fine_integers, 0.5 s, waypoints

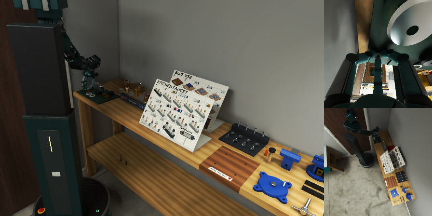R 532 -27 27, -31 23 -92, -85 -50 16, 15, tips 0 -15 153, 14 8 153, -14 8 153. Base. Camera -1285 -526 791, 89 -6 -45, -4 -100 5
53204,-2662,2708,-26224,15438,6116,1469,0,-1517,15268,1357,784,15261,-1394,805,15350,0,0,0

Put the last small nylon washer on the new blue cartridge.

53208,-2647,2644,-26225,15438,6125,0,0,-943,14986,533,370,14810,-369,191,14868,0,0,4
